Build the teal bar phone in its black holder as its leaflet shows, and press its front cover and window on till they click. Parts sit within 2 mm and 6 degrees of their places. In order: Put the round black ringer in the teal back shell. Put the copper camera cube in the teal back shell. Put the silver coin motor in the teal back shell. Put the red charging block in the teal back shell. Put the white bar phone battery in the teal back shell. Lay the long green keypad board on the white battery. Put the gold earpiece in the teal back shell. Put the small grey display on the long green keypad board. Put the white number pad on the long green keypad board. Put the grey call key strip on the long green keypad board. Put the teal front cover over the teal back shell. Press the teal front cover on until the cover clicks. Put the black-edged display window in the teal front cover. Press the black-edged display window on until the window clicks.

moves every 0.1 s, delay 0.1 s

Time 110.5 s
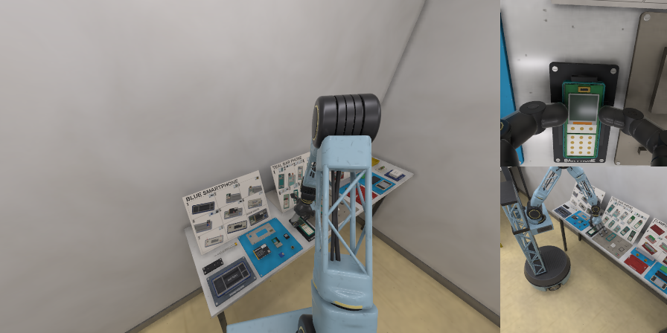C534 R572698400502600502585498552034t500470658i530625657m500527660r470621661e551531340

R500495500
R504492501t500501500
R509492504501500501500
R521494509502500502500
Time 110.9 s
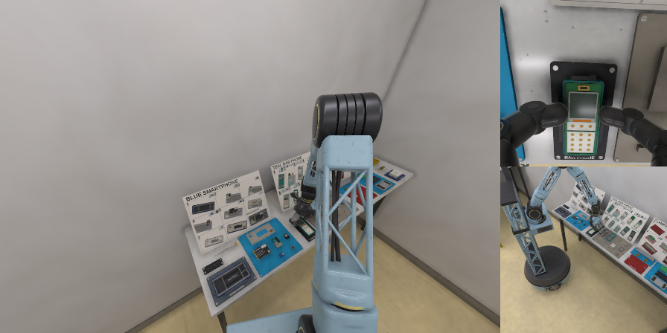C534 R573696401502600502585498552033t500470658i530625657m500527660r470623658e552530338

R535496515503500502500
R545497519504501503500
R548497521505501504500
R549497520505501504500
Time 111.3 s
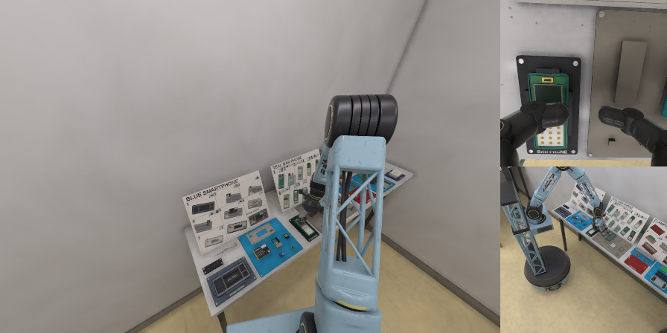C534 R587695407498600506586498552033t500471658i530625657m500527660r470623658e564532339

R548498520505501503500
R548500520505501503500
R547500520505501504500
R548500520505502504500
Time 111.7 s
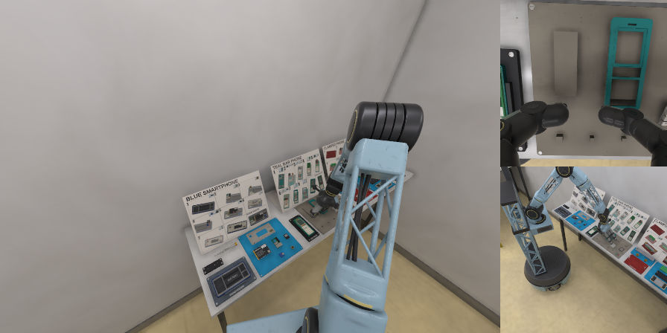C534 R607694416493599512586500551033t500471658i530625657m500527660r470623658e580537340

R548501521506502503500e541516499
R545501519505501503500
R541500517505501503500
R531499513504501502500
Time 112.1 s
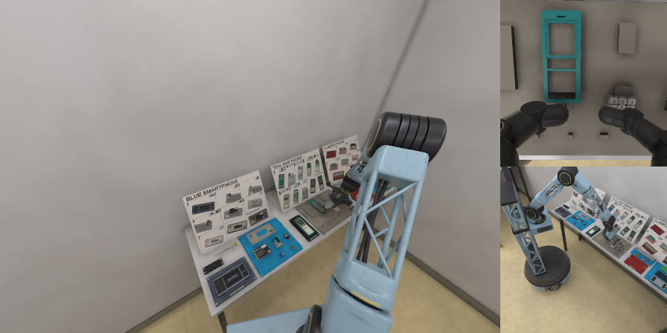C534 R623695423489598518587501549033t500471658i530625657m500527660r470623658e591543341

R521499509503501501500
R511500505
R504503502
R501505500
